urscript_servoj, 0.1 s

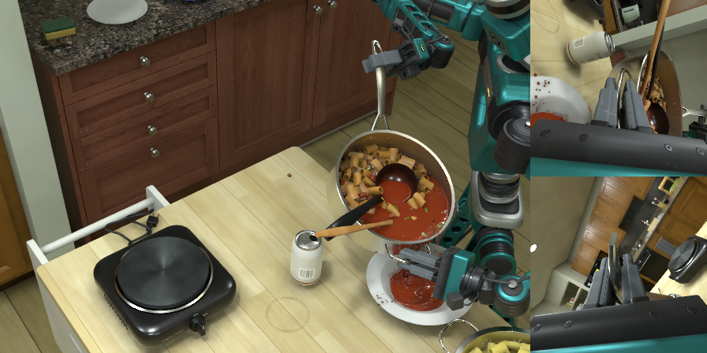R joints 98 21 -88 140 -4 -77 -31, 364 91 372, 72 66 20, 53 -33 -78, 14. L joints 93 144 -112 122 -8 44 -43, 260 447 163, 90 -41 -14, -8 -48 87, 12. Torso joints 246. Camera 417 1428 1241, 9 -73 -67, -99 -15 2
servoj([1.7174, 0.3624, -1.5417, 2.4414, -0.0731, -1.3501, -0.5431]) # right
rq_move(216) # right
servoj([1.6171, 2.5203, -1.9619, 2.1318, -0.1436, 0.7713, -0.7536]) # left
rq_move(224) # left
set_torso([0.246])

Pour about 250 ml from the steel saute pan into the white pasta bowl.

servoj([1.7096, 0.3624, -1.5378, 2.4417, -0.0966, -1.3470, -0.5296]) # right
rq_move(254) # right
servoj([1.6124, 2.5250, -1.9517, 2.1451, -0.1373, 0.7756, -0.7482]) # left
rq_move(255) # left
set_torso([0.247])
